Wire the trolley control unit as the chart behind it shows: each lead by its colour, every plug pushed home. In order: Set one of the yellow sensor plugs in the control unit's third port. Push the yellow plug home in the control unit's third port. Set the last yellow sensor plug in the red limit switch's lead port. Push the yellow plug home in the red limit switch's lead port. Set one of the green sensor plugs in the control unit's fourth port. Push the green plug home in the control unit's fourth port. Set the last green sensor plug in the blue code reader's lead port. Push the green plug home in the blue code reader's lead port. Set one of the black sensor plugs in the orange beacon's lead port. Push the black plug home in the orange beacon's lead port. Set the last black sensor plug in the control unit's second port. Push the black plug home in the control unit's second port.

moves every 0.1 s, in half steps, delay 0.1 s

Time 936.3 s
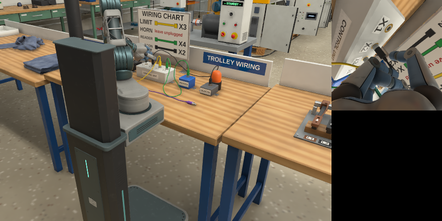C528 R479626666565550558537413533000t500522627i521500658m500482595r481500657e435541588

Ri498500500r501500500
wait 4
R501500501
hold
hold
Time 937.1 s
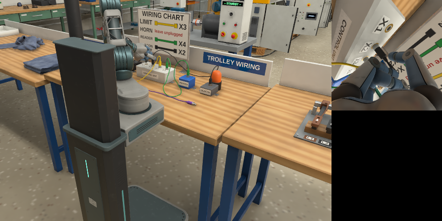C528 R479626666565550558537413533000t500522627i518500658m500482595r482500658e435541588

R501500499
hold
R499500499
R490498491
R476494479
R457484461
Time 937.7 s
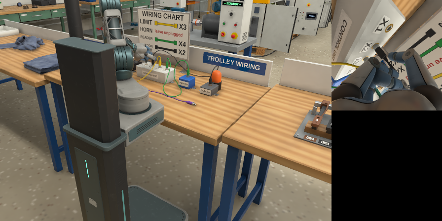C528 R478626666565550558537413533000t500522627i518500658m500482595r482500658e434541587

R444472449
R438454444496500504500
R439438445492500509500
R448424450485502513500
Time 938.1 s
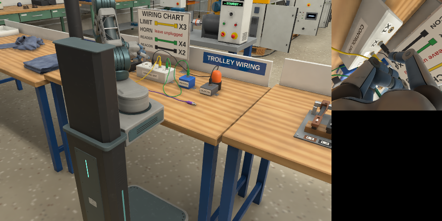C528 R467620656564551558538414534000t500522627i518500658m500482595r482500658e429536576

R453416457481502518500
R459410465480500522500
R467406470481500521500
R475414477485502516500
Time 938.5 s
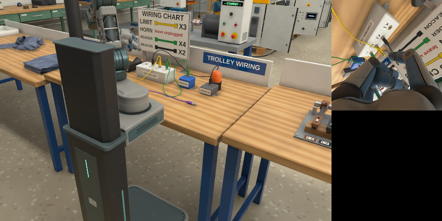C528 R456604646556565551548424543000t500522627i518500658m500482595r482500658e435529557

R479426484489502512500
R487446491492500506500
R494464495
R497482497499502501500
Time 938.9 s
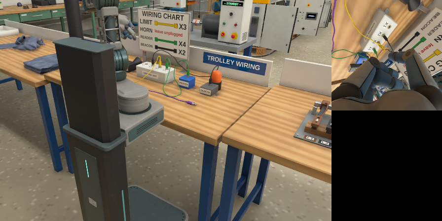C528 R452588642550574545555433549000t500522627i518500658m500482595r482500658e437529552

R499494499500502500500
hold
hold
Rt500491513i509500499m500498508r491500499
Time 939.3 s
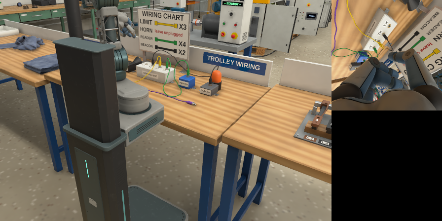C528 R451586642550574545555433550000t500522627i518500658m500482595r482500658e437529552

Rt500477524i514500502m500502513r485500502
Rt500473521i523500506m500507517r477500506
Rt500478511i524500505m500508518r477500505
Rt500470512i524500503m500509517r476500503
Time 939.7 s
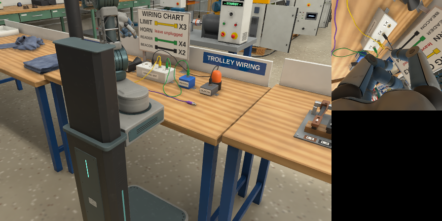C528 R451586642550574544555433550000t500502648i531500660m500483605r468500660e437529552

Rt500459514i524500501m500511516r476500501
Rt500458511i525500500m500512516r475500500
Rt500456504i525500498m500514515r475500498
Rt500456496i524500496m500515514r477500496
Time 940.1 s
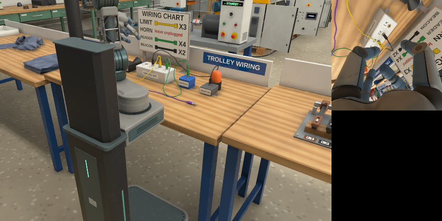C528 R451586642550574544555433549018t500458664i561500664m500495625r439500663e437529552

Rt500461492i520500496m500516513r481500496
Ri515500496m500518512r486500497
Ri511500497m500519510r490500498
Ri507500498m500520509r492500498
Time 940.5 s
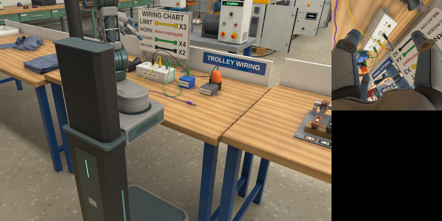C528 R451586642550574544555433549085t500410658i586500660m500514642r415500659e437529552

Rm500521508
Rm500521506
Rm500521505
Rm500516504
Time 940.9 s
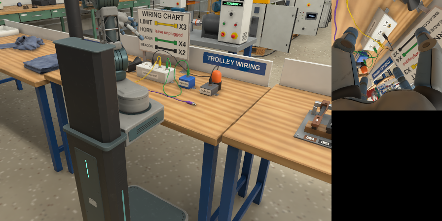C528 R451586642550574545555433549112t500407657i593500658m500538652r407500658e437529552

Rm500512503
Rm500510503
Rm500509502
Rm500508502
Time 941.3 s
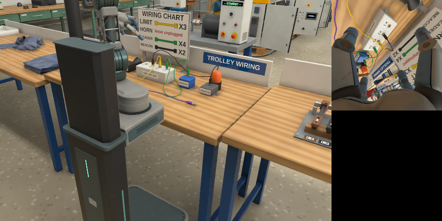C528 R451586642550574544555433549129t500407657i593500658m500555657r407500658e437529552

Rm500508502
Rm500508502
Rm500508501
Rm500508501
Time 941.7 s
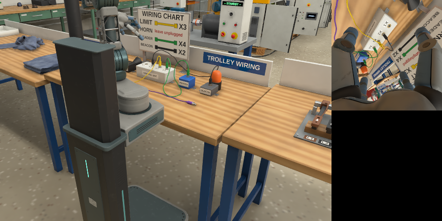C528 R451586642550574544555433549139t500407657i593500658m500566659r407500658e437529552

Rm500508500
Rm500508500
Rm500508500
Rm500507500
Rm500507500
Rm500508499
Rm500508499
Rm500508498
Rm500507498
done
